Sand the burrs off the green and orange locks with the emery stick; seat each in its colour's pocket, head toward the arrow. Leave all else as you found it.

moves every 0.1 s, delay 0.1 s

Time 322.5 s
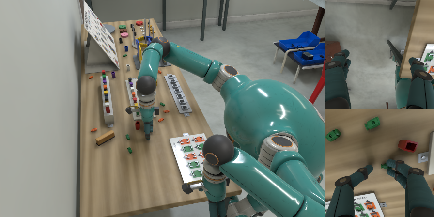C538 R484705473501600500501500600031t500476645i512523647m488524647e496646545 L531682368500600500481500598126t500575645i512426647m488426647e590654335

Rm500503500
hold
Ri500500501
R500500500m500500501
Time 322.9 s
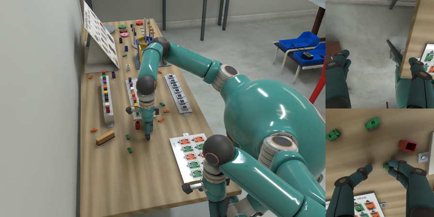C538 R484705473501600500501500600034t500475645i512527647m488527646e496646545 L531682368500600500481500598126t500575645i512426647m488426647e590654335

R500498500i500499500m500499501
R499491500i500498500
R499484500t500498500i500500499m500501500
R500479500m500500499
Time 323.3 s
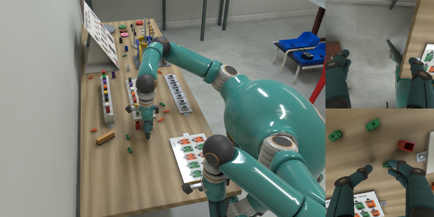C538 R484702473501600500501500600034t500475645i512526647m488526647e496645545 L531682368500600500481500598126t500575645i512426647m488426647e590654335

R500478500t500498500
R500485500
hold
hold
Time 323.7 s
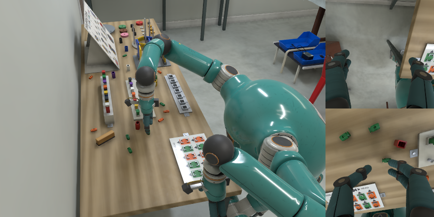C538 R484695473501600500501500600036t500473646i512526646m488526646e497643545 L531681368500600500481500598126t500575645i512426647m488426647e590654335

hold
Rt500497501i500502501m500502501
Rt500486504i500513504m500514504
Rt500469504i500528504m500528504
Rt500462501i500541500m500541500
Rt500468497
